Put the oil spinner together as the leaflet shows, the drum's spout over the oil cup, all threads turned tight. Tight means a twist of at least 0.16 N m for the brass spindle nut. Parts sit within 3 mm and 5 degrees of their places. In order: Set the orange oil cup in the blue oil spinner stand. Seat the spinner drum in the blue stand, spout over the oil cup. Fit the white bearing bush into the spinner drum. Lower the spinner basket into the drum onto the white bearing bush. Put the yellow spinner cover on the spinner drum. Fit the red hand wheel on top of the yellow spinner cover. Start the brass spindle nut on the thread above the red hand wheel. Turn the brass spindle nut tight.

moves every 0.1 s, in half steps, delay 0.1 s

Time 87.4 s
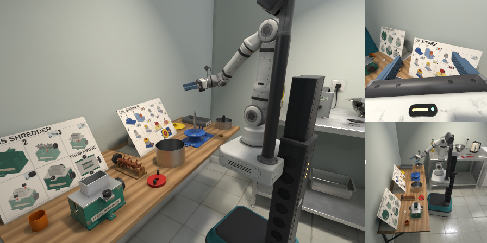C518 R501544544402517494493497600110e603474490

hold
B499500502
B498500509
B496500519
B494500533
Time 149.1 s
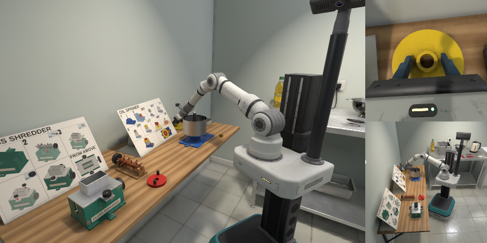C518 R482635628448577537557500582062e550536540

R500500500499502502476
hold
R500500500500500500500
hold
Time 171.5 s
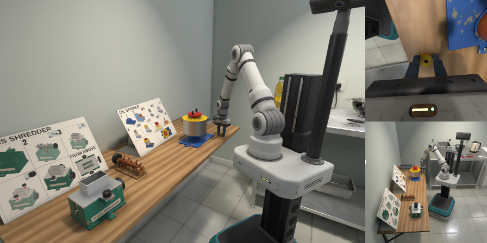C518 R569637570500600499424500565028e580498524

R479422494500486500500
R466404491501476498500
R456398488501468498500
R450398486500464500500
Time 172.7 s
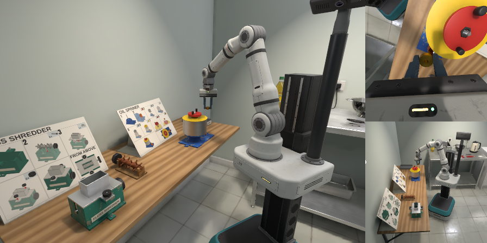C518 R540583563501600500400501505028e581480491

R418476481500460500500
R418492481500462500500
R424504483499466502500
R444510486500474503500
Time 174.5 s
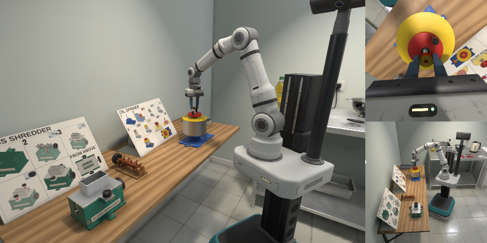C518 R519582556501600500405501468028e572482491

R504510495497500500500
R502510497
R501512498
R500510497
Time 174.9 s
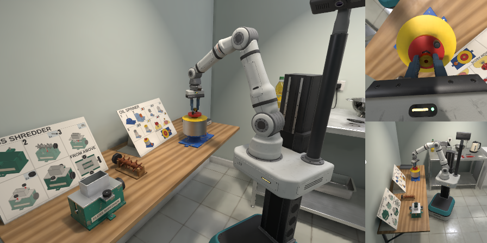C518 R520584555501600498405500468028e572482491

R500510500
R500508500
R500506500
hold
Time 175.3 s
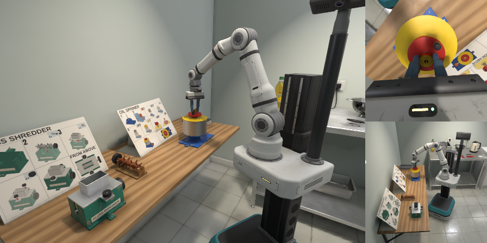C518 R520586555501600498405500468028e572482492

hold
R500504500500540500500
R500504500500582500500
R500504500500604500500
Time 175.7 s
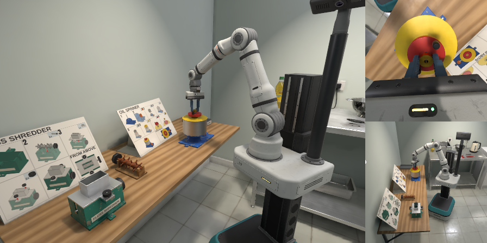C518 R520586555500600498401500484028e572483492

R500504500500604500500
R501504498500606500500
R503504500500606500500
R503504500500606500500
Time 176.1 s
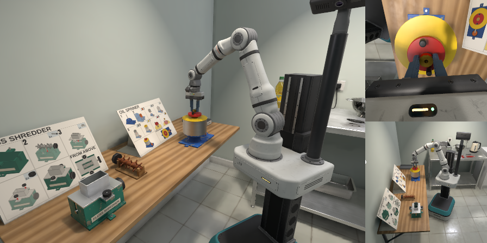C518 R520586555501600499416501554028e571483491

R503504500500606500500
R503504500500606500500
R504504498500606500500
R504504498499606502500
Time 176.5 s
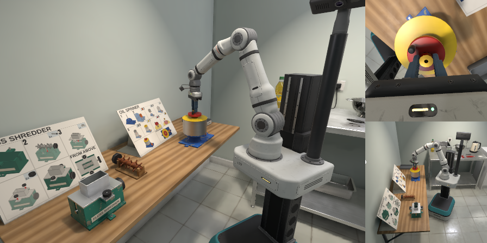C518 R520586555501600499474501597028e571483492

R504504498499606502500
R504504498500606500500
R502504497498592499510
R502504497498518499504
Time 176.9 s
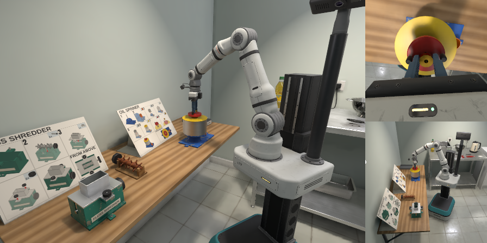C518 R520586555500600499545501589028e571483492

R502504497500438500500
R501500498500392500500
R500498500501382498500
R500500500501382498500
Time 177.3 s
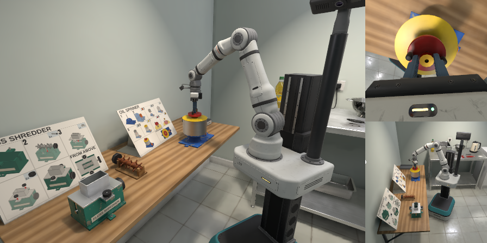C518 R520587554501600499505501600032e572483492

R500500500500382500500
R500500500500382500500
R500500500500380500500
R500500500501380498500
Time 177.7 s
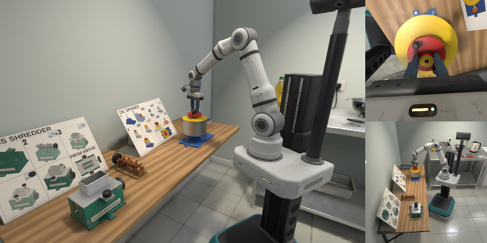C518 R520587555500600499430501571032e572483492

R500500500501380498500
R500500500500382500500
R500500500500382500500
R500500500501382498500
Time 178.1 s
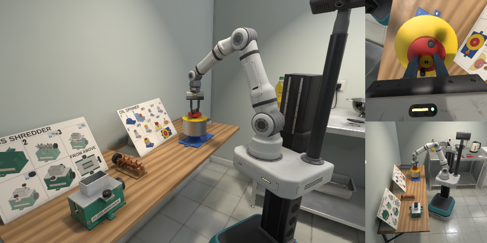C518 R520587555500600499400500496032e572483491

R500500500501380498500
R500498500501380498500
R500498500500380500500
R500500500500382500500
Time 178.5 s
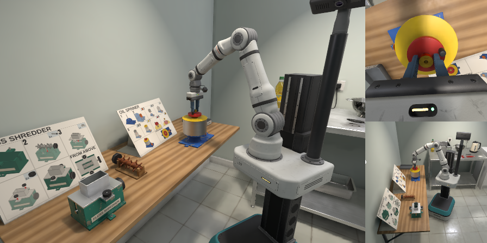C518 R520587555500600499437500423032e572483491

R500500500501382498500
R500500500501382498500
R500500500501380498500
R500500500501380498500
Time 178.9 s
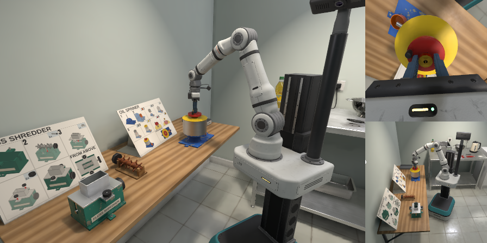C518 R520587554500600499514499401032e572482491

R500500500501380498500
R500500500500382500500
R500500500500382500500
R500500500500382500500
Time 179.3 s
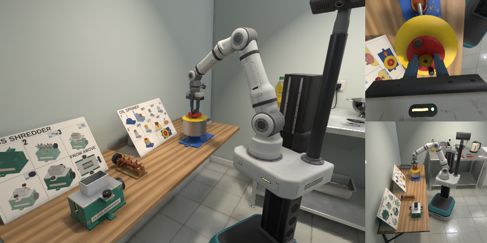C518 R520587555500600499583499444032e571483492

R498500499501380498500
R500500500501380498500
R500500500500396500492
R500498500500474500500
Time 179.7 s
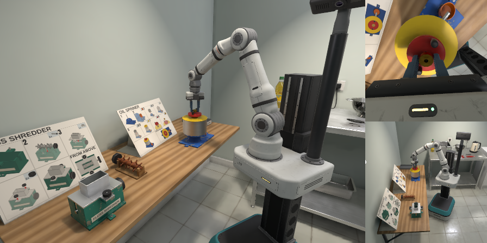C518 R520587555501600499597499524032e571483492

R500498500500560500500
R500500500500608500500
R500500500500618500500
R501500498500620500494
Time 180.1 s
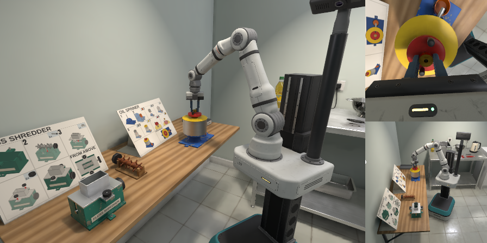C518 R520587555501600499599499486029e571483492

R503500500499620502500
R503500500499620502500
R503500500499620502500
R503500500500620500500
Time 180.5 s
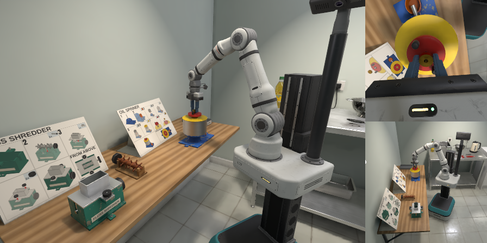C518 R520587555500600499555499417029e571483492

R504500498500618500500
R504500498500618500500
R504500498500620500500
R502500497500620500500
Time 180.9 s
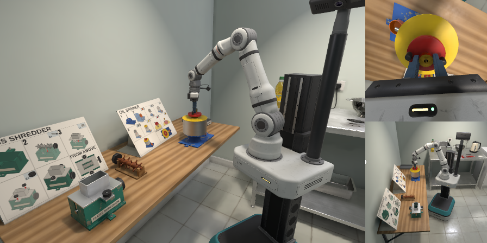C518 R520587555500600499475499403029e571483492

R502500497499618502500
R504500495499618502500
R504500495497620500500
R504500495497620500500
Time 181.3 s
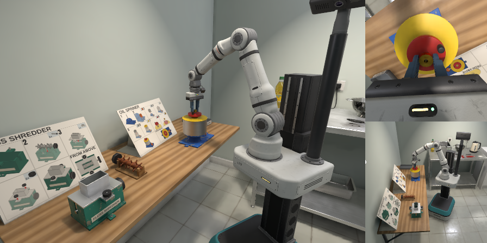C518 R520587555501600500412500453029e571483492

R502500494499620502500
R501500496499618502500
R501500496499618502500
R501500496499620502500
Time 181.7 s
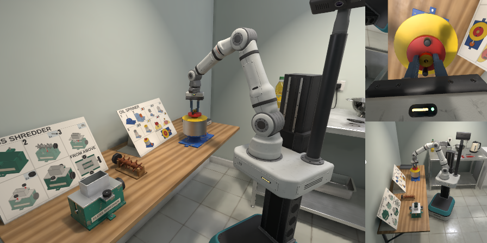C518 R520587555501600499406501534029e571483492

R501500496499620502500
R501500496499620502500
R500500497499618502500
R500500497500618503500
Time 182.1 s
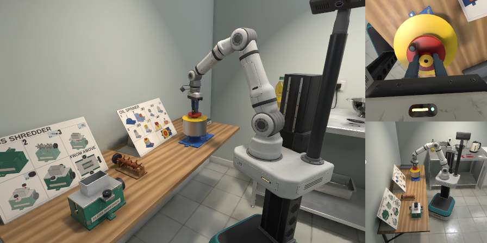C518 R520587555501600499463502593029e571483492

R500500497500620503500
R500500497499620502500
R500500497499612502500
R500498497500572500500
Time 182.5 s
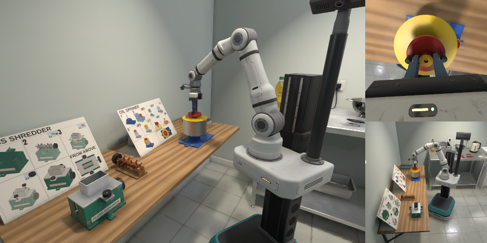C518 R520587555501600499543501590029e571483492

R498498499500530500500
hold
hold
R498498499500452500510
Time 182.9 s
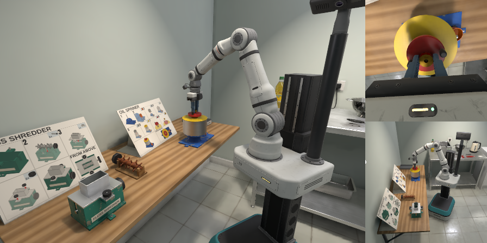C518 R520587555501600499562500578029e571483492

R498498499500406500504
R500500497500382500500
R500500500500382500500
R502500501500382500500
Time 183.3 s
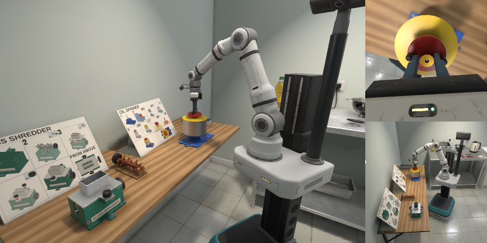C518 R520587554501600499506501600033e571483492

R500500500501380498500
R500500500501380498500
R500500500501380498500
R500500500500382500500
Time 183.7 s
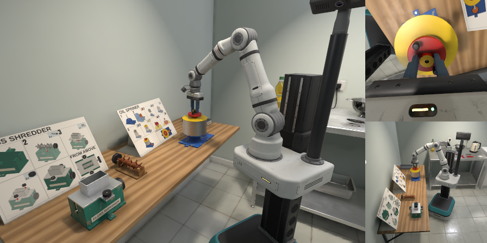C518 R520587554501600499429501571033e571483491

R500500500498382499500
R500498500498382499500
R500500500501380498500
R500500500501380498500
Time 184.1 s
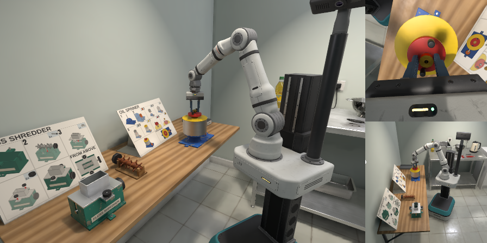C518 R520587555501600498400501496033e571483492

R500500500500380500500
R500500500500382500500
R500500500500382500500
R500498500501382498500
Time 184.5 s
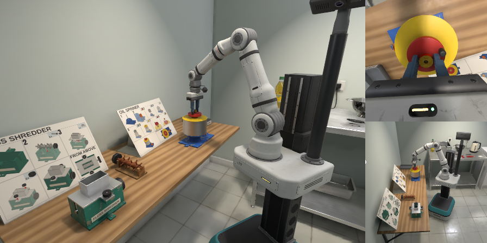C518 R520587555500600499436499423033e571483492

R500500500501380498500
R500500500500380500500
R501500498500380500500
R500500500500382500500
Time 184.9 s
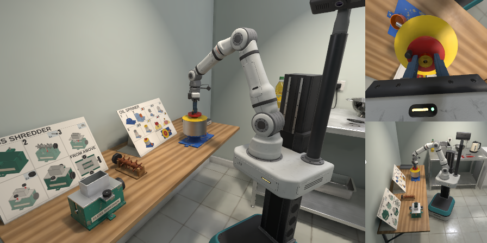C518 R520587554500600498515498401033e571483492

R500500500501382498500
R500500500501382498500
R500500500500380500500
R500500500500380500500
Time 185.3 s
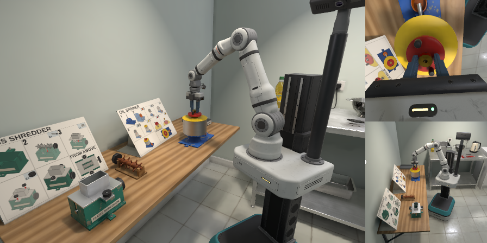C518 R520587554501600499583498444033e571483492

R500500500500382500500
R500498500501382498500
R500498500500396500491
R500500500500472500500
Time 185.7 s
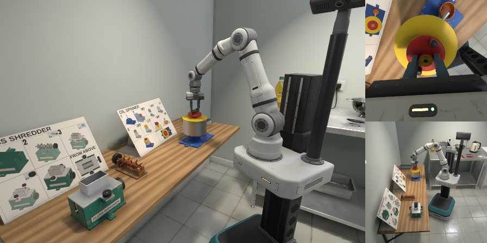C518 R520587555501600499597499524033e571483492

R500500500500560500500
R500500500500608500500
R500500500500618500500
R502500501500620500495
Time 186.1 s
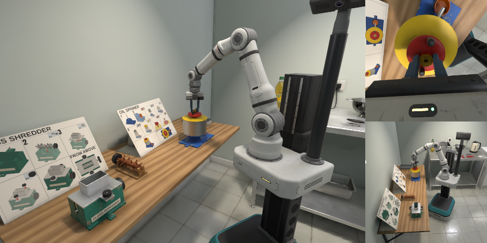C518 R520587554501600499599499486028e571483492

R502500501500620503500
R503500500502620501500
R503500500500620500500
R503500500499620502500
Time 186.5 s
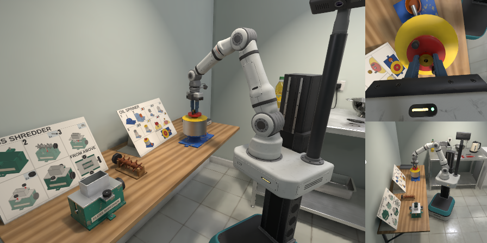C518 R520587555501600499555499417028e571483492

R504500498499618502500
R504500498500618500500
R504500498500620500500
R505500497499620502500
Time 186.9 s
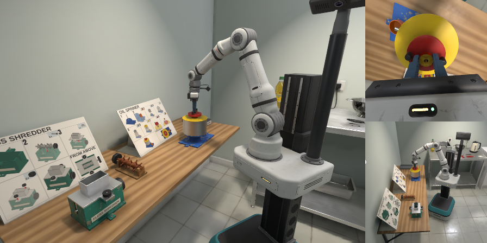C518 R520587555501600499476499403028e571483492

R504500495499620502500
R504500495497618500500
R504500495497618500500
R502500494497620500500
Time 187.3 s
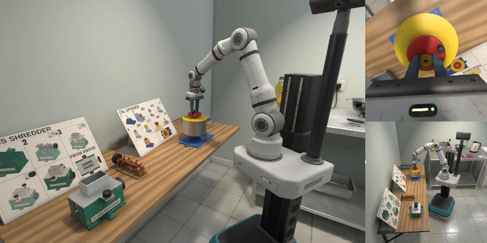C518 R520587555500600500412500453028e571483492

R502500494497620500500
R502500494499618502500
R502500494499618502500
R499500494498620503500
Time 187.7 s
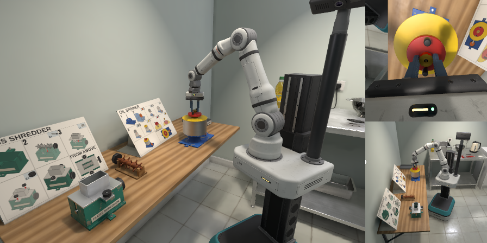C518 R520587555501600500406501534028e571483492

R499500494498620503500
R499500494499618502500
R498500496499618502500
R498500496499620502500
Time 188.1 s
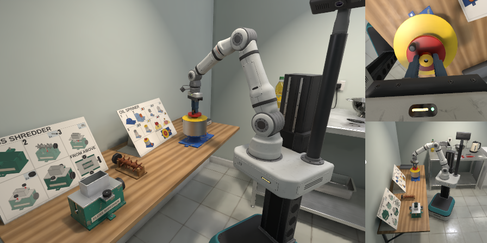C518 R520587555501600499462501593028e571483492

R498500496499620502500
R500500497499620502500
R498500499500612503500
R498500499500572500500
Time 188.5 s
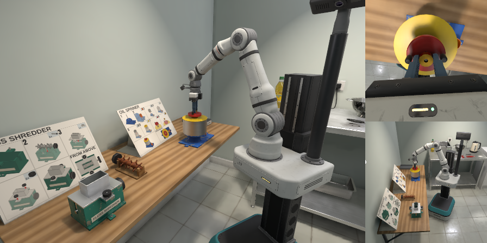C518 R520587555501600499544501590028e571483492

R498500499500530500500
hold
hold
R498500499500452500510
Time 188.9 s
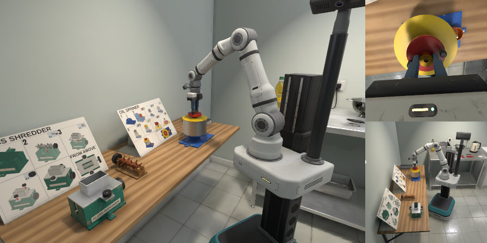C518 R520587555501600499563500578028e571483492

R498500499500406500504
R498500499500382500500
R500500500500380500500
R500500500500380500500
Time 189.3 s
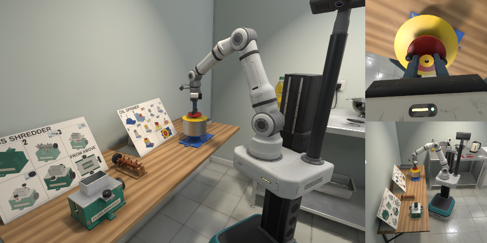C518 R520588554501600499506501600032e571483492

R500500500500380500500
R500500500500382500500
R500500500500382500500
R500500500501380498500
